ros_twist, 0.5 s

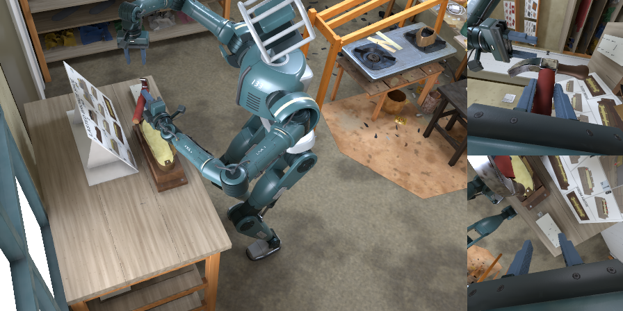R 463 -280 306, -1 2 -100, 92 -39 -2, 46. L 479 -128 259, 16 -99 2, 6 -1 -100, 30. Base. Camera 763 1140 1476, -30 -57 -77, -91 40 7

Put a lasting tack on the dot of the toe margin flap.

right_twist: {linear: {x: 0.001, y: 0.168, z: 0.044}, angular: {x: 0.02, y: 0.01, z: -0.18}}
right_gripper: {position: 0.046}
left_twist: {linear: {x: 0.000, y: 0.000, z: 0.000}, angular: {x: 0.00, y: 0.00, z: 0.00}}
left_gripper: {position: 0.000}
cmd_vel: {linear: {x: 0.000, y: 0.000}, angular: {z: 0.000}}
